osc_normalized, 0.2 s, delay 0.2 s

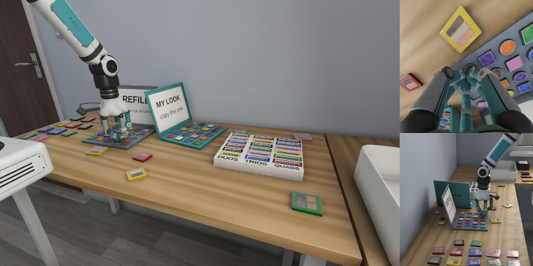R 449 -46 35, 0 0 -100, 100 -4 0, 3, tips 0 -10 145, 9 -3 145, 5 7 145, -6 8 145, -9 -3 145. Base. Camera -115 -586 333, 86 33 -38, 34 -94 -4

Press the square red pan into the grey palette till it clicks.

[-0.002, -0.002, -0.075, 0.000, 0.000, 0.000, 0.90, 0.000, 0.000, 0.000, 0.000, 0.000, 0.000, 0.000, 0.000, 0.000, 0.000, 0.000, 0.000, 0.000, 0.000, 0.000, 0.000, 0.000, 0.000]
